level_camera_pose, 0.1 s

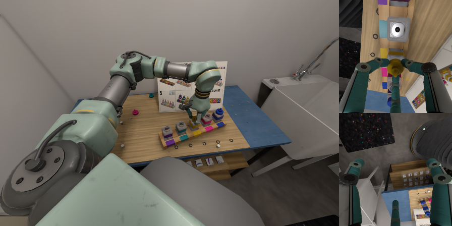R 520 279 -43, 0 100 0, -84 0 54, 142, tips 0 -82 147, 71 41 147, -71 41 147. L 130 437 367, 0 100 -1, -82 0 58, 31, tips 0 23 146, 20 -12 145, -22 -12 146. Base. Head 32 47. Camera 558, 0 73 68, 100 0 0
R630570239500600500416500554142t500500500i500500500m500500500 L532609342500600499418500558031t500500500i500500500m500500500 B500500500 E500500

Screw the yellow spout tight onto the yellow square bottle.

L533610342500600500448500585017t500483492i480512490m522513488
